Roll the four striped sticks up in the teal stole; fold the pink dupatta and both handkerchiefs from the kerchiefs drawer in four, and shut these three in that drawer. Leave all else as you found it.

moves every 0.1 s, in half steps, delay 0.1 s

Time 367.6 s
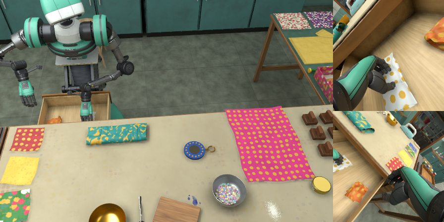C549 R313828556500600500537500407032t515523624i521570626m504571625r487572622l472573609e235804624 L377884568500600500496500600032t515477625i521429625m504430625r488429622l472427609e436845654

Li500505500m500505500r500505500l500505500
Lt500495500i500505500m500505500r500505500l500505500
Lt500495500i500505500m500505500r500505500l500505500
Lt500495500i500505500m500505500r500505500l500505500
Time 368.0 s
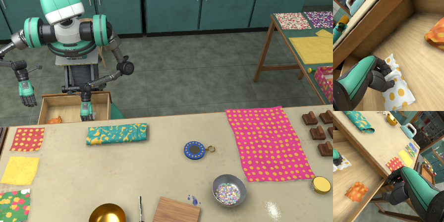C549 R313828556500600500537500407032t515523624i521570626m504571625r487572622l472573609e235804624 L377884568500600500496500600021t515472625i521435625m504436625r488435622l472433609e436845654

Lt500494500i500505500m500505500r500505500l500505500
Lt500494499i500505500m500505500r500505500l500505500
Lt500493499i500506500m500505500r500505500l500505500
Lt500494500i500506500m500505500r500505500l500505500
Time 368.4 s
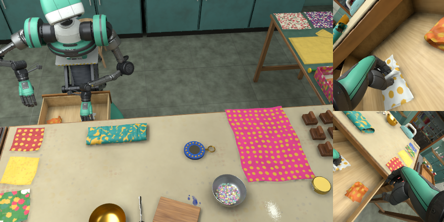C549 R313828556500600500537500407032t515523624i521570626m504571625r487572622l472573609e235804624 L377884568500600500496500600010t515466625i521441626m504442625r488441622l472440609e436845654

Lt500496500i500506500m500505500r500505500l501505500
Lt500496500i500506500m500505500r500505500l501505500
Lt500493500i500507499m500505500r500506500l500505500
Li500507498m500506499r500505500l500505500
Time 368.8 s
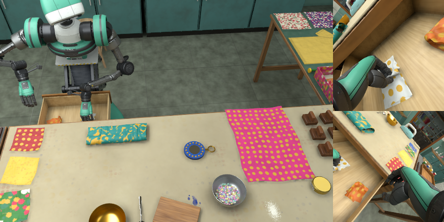C549 R313828556500600500537500407032t515523624i521570626m504571625r487572622l472573609e235804624 L377884568500600500496500600000t515462625i521447626m504447626r488448622l473446609e436845654

Lt500493498i500506498m500502499
Lt501487496i499508498m500504498
Lt502483494i499509496m500505497
Li499509497
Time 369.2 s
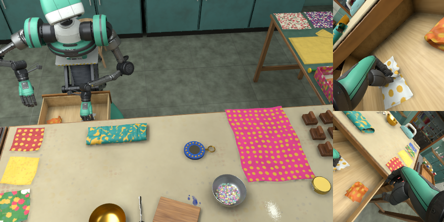C549 R313828556500600500537500407032t515523624i521570626m504571625r487572622l472573609e235804624 L377884568500600500496500600000t514462626i521449626m504448626r488453622l472451609e436845654

hold
Lm501505498
hold
hold
L500498502502500500500
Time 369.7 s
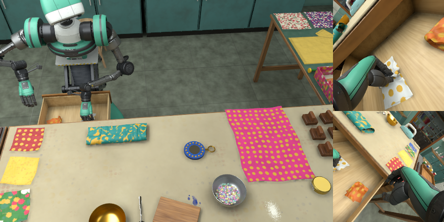C549 R313828556500600500537500407032t515523624i521570626m504571625r487572622l472573609e235804624 L377884568500600500496500600000t515462626i522448626m504449626r488453622l472451609e436845654

L500490502504500499500
L502476498506500501500
L502464498511500502500
L504458497516500501500
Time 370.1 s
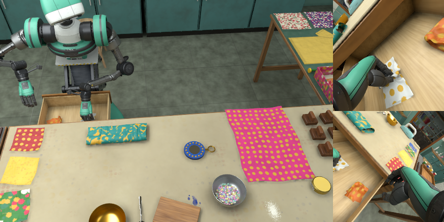C549 R313828556500600500537500407032t515523624i521570626m504571625r487572622l472573609e235804624 L377882568500600503496497600000t515462626i522448626m504449626r488453622l472451609e436845653

L504458499520500501500
L507460503522500500500
L509464509524498500500
L510468513524498500500
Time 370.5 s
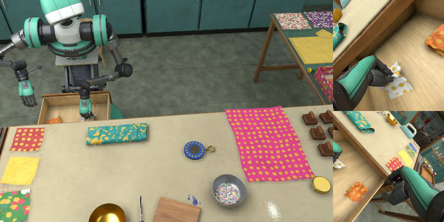C549 R313828556500600500537500407032t515523624i521570626m504571625r487572622l472573609e235804624 L378873568499599517496483599000t515462626i522449626m504449626r488453622l472451609e433844646

L512472514525498502500
L517476516525498502500
L519480519524498500500
L522484523524498500500
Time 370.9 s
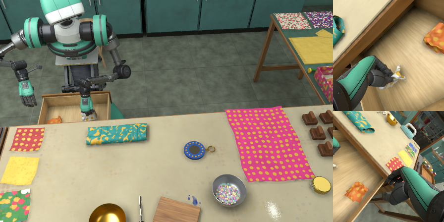C549 R313828556500600500537500407032t515523624i521570626m504571625r487572622l472573609e235804624 L381867572497594534494466594000t515462626i522449626m504449626r488453622l472451609e431843641

L524486526523498502500e511492492
L525488528521498503500e523488494
L527490530520498501500e530486495
L527494530520496501500e530486499
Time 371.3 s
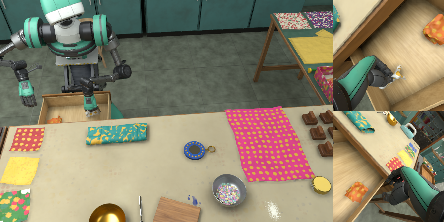C549 R313828556500600500537500407032t515523624i521570626m504571625r487572622l472573609e235804624 L386863578496587549493451587000t515462626i522449626m504449626r488453622l472451609e434841639

L525498532518496501500e537482502
L523500533514498502500e540482508
L521502531512498502500e536484510
L516502524510498500500e524490508
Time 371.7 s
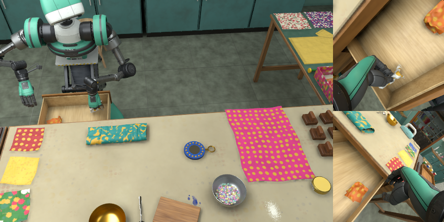C549 R313828556500600500537500407032t515523624i521570626m504571625r487572622l472573609e235804624 L391862586494580560492440579000t515462626i522449626m504449626r488453622l472451609e441838640

L511502517e515494506
Le507496505
L501500504502500502500
hold
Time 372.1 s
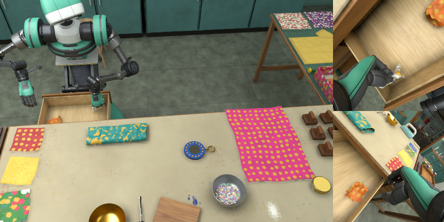C549 R313828556500600500537500407032t515523624i521570626m504571625r487572622l472573609e235804623 L394863589493577563491436577000t515462626i522449626m504449626r488453622l472451609e445836641

L500500500
hold
hold
hold
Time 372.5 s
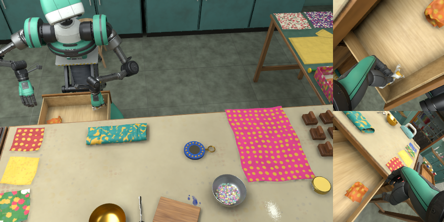C549 R313828556500600500537500407032t515523624i521570626m504571625r487572622l472573609e235804624 L394863590492576564492435576000t515462626i522449626m504449626r488453622l472451609e445836641

hold
hold
hold
hold
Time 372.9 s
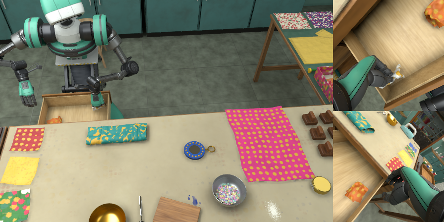C549 R313828556500600500537500407032t515523624i521570626m504571625r487572622l472573609e235804624 L394863590492576564492435576000t515462626i522449626m504449626r488453622l472451609e445836641

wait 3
L500504498
L501508496e512492496
L501514494e515488494
L501518492e511490494
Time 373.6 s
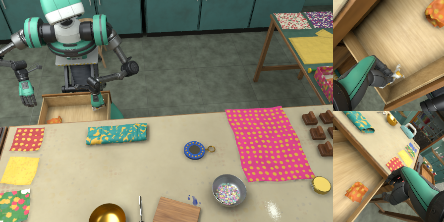C549 R313828556500600500537500407032t515523624i521570626m504571625r487572622l472573609e235804624 L394864589492576564492435576000t515462626i522449626m504449626r488453622l472451609e446835641

L500522490e509492494
L502522488e507492493
L502520486e507492491
L503520483e504490489
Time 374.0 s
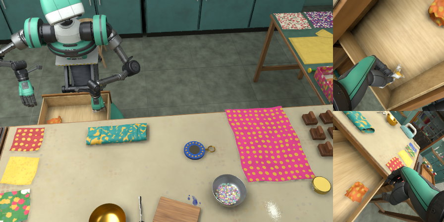C549 R313828556500600500537500407032t515523624i521570626m504571625r487572622l472573609e235804623 L394868587492576564492435576000t515462626i522449626m504449626r488453622l472451609e448833639

L503520483498500498500
L501518482
L501518482496500501500
L503516481496500501500
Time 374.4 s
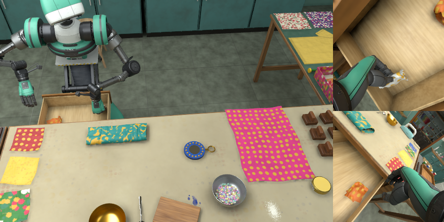C549 R313828556500600500537500407032t515523624i521570626m504571625r487572622l472573609e235804624 L395872583493577564491436576000t515462626i522449626m504449626r488453622l472451609e448832637

L503514481494500499500
L501514480494500499500
L501514480494500499500
L503512479492500499500
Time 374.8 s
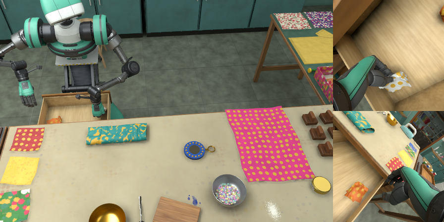C549 R313828556500600500537500407032t515523624i521570626m504571625r487572622l472573609e235804624 L395876578493579561491439579000t515462626i522449626m504449626r488453622l472451609e447832637

L502510477490500500500
L502510477488500498500
L503508479486500498500
L505508479486500498500
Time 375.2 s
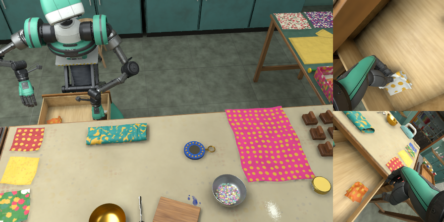C549 R313828556500600500537500407032t515523624i521570626m504571625r487572622l472573609e235804624 L395879573494583555491444583000t515462626i522449626m504449626r488453622l472451609e446833636

L503508479484500499500
L502508477482498499500
L503508479482498499500
L503506481483500497500e498508512
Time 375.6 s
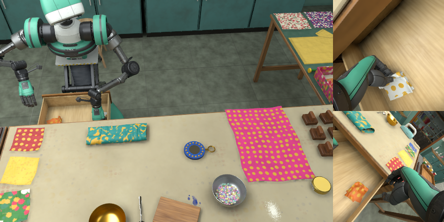C549 R313828556500600500537500407032t515523624i521570626m504571625r487572622l472573609e235804624 L396881568495589545490455589000t515462626i522449626m504449626r488453622l472451609e447833637

L502504486486500498500
L498500490488500500500
L499500496494500499500
hold
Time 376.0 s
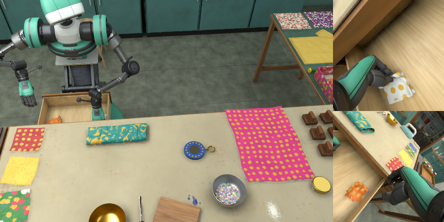C549 R313828556500600500537500407032t515523624i521570626m504571625r487572622l472573609e235804624 L396882564495594535490465593000t515462626i522449626m504449626r488453622l472451609e447834639

hold
L502498498498500500500t501484495
L502498498496500501500t501490496i499504498m500500498r499496500l499496500
L501498496496500499500t501501498i499493500m500492499r499486501l499490501
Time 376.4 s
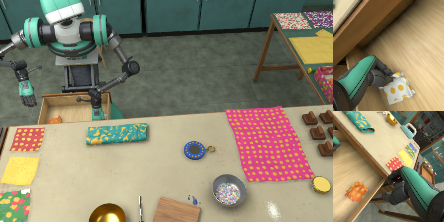C549 R313828556500600500537500407032t515523624i521570626m504571625r487572622l472573609e235804624 L397882564496594534490466594000t515462626i522449626m504449626r488453622l472451609e447834640

L499498496494500499500t501509499i499487500m500488500r500484500l499484500
L499498494490500500500t501511499i500486499m500487500r501490499l500486500
L501498494488500498500t500509500m500492500r500493499l501493499
L501498494488500498500t500503500i500496500m500497500r500496500l501496500
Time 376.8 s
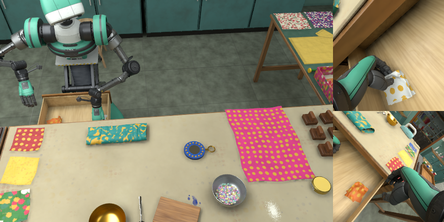C549 R313828556500600500537500407032t515523624i521570626m504571625r487572622l472573609e235804624 L397882563496596529489471595016t515469624i521438626m504438625r488438622l471436610e448834641

L501500492486500498500l501498500
L503500491484500499500i500501500
L503500491484500499500i500501500
L500500490486500498500
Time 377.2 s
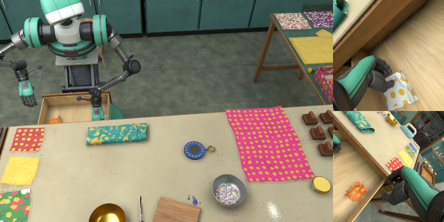C549 R313828556500600500537500407032t515523624i521570626m504571625r487572622l472573609e235804624 L397882560498598518489482598022t515472624i521434626m504434625r488434622l473432609e449834643

L500500488486500498500
L502498486486500498500
L502498488488500498500
L500500490490500500500
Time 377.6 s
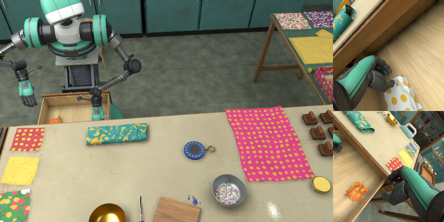C549 R313828556500600500537500407032t515523624i521570626m504571625r487572622l472573609e235804624 L397882557499600507489493599022t515472624i521435626m504435625r488434622l473432609e450834645

L501500492492500499500
L501500492494500499500
L501500494
L502500498498500500500
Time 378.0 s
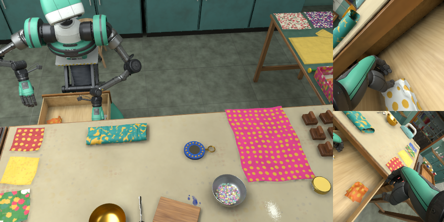C549 R313828556500600500537500407032t515523624i521570626m504571625r487572622l472573609e235804624 L397882555500600501489499599022t515472624i521435626m504435625r488434622l473432609e449835646

hold
hold
hold
L498488500t500504500i500496500m500496500r500496500l500496500
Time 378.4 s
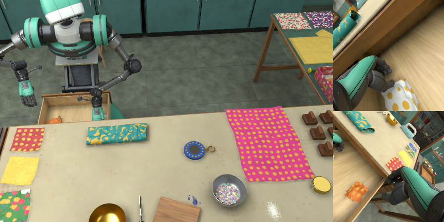C549 R313828556500600500537500407032t515523624i521570626m504571625r487572622l472573609e235804624 L398882555499600500489500599022t515472624i521435626m504435625r488434622l473432609e450835646

L498472500
L494454501500502500500
L488446502500506500500
L479448507500518500500
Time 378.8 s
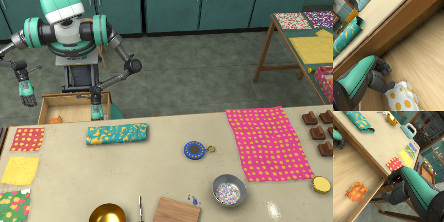C549 R313828556500600500537500407032t515523624i521570626m504571625r487572622l472573609e235804624 L397875555499600500490500600029t515475624i521431626m504431625r488430622l473428609e450834645

L472456515500528500500
L469468519500532500500
L471476519500534500500
L470484517500534500500
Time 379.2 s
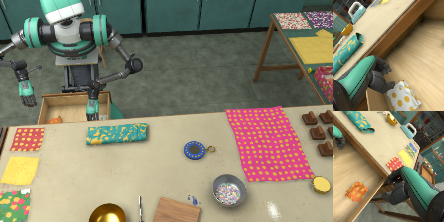C549 R313828556500600500537500407032t515523624i521570626m504571625r487572622l472573609e235804624 L391866558500600500511500599030t515476624i521431626m504431625r488430622l473428609e452832643

L468488517500534500500
L468494517502534500500
L466498518500534502500e509488491
L464498518500534502500
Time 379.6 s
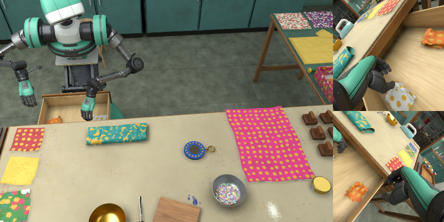C549 R313828556500600500537500407032t515523624i521570626m504571625r487572622l472573609e235804624 L384864562500600500536500593030t515476624i521431626m504431625r488430622l473428609e454830642

L464498518500534502500
L464498518500534500500
L462500518500534500500
L460500516500534502500
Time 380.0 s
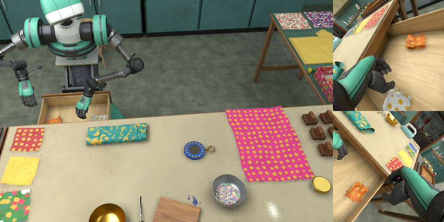C549 R313828556500600500537500407032t515523624i521570626m504571625r487572622l472573609e235804623 L376864566500600500558500581030t515476624i521431626m504431625r488430622l473428609e455828640

L460500516500534502500
L460500516500534500500
L456500515500534500500
L452498514500534500500
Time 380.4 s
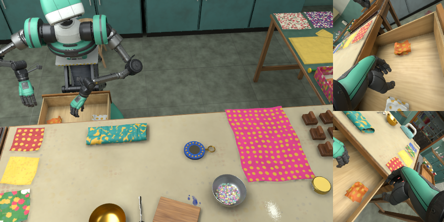C549 R313828556500600500537500407032t515523624i521570626m504571625r487572622l472573609e235804623 L367864570500600500577500563030t515476624i521431626m504431625r488430622l473428609e453828636

L450500514500534500500
L445504513500532502500
L441512511502532502500
L437516510500534500500
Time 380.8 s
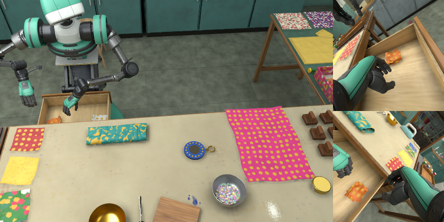C549 R313828556500600500537500407032t515523624i521570626m504571625r487572622l472573609e235804623 L356865572500600500591500542030t515476624i521431626m504431625r488430622l473428609e447829630

L435520508500532500500
L434520506500530500500
L440520505500526500500
L454516505500520502500
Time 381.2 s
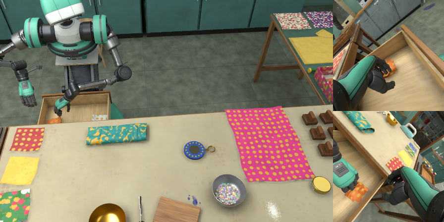C549 R313828556500600500537500407032t515523624i521570626m504571625r487572622l472573609e235804623 L342870574501600501598499519030t515476624i521431626m504431625r488430622l473428609e436831623

L468510503500514502500
L484504503
hold
L500500500498500500500
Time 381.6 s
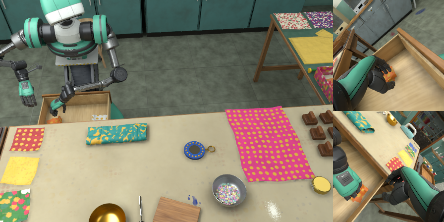C549 R313828556500600500537500407032t515523624i521570626m504571625r487572622l472573609e235804623 L336872575500600501599500511030t515476624i521431626m504431625r488430622l473428609e430831620

hold
hold
L498502500498500500500
L494504499496500499500
